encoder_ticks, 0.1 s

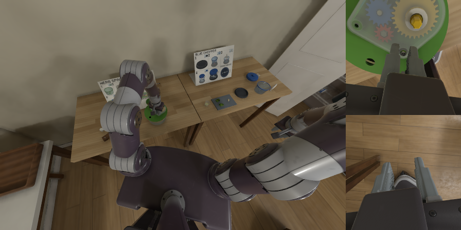R joints 46 9 17 115 0 18 0, 337 -477 316, 23 -25 -94, -72 -70 1, 34. L joints 4 31 37 91 0 21 -11, 432 212 132, 0 0 -100, -13 -99 0, 14. Torso joints 891. Base. Camera 8 12 871, 50 10 -86, 20 -98 0
2574,2155,2243,3360,2044,2256,2045,34,2090,2404,2470,3079,2051,2288,1917,14,891,0,0,2048

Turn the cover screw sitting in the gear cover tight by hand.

2573,2155,2243,3360,2043,2256,2046,34,2089,2406,2472,3078,2050,2285,1918,22,891,0,0,2048
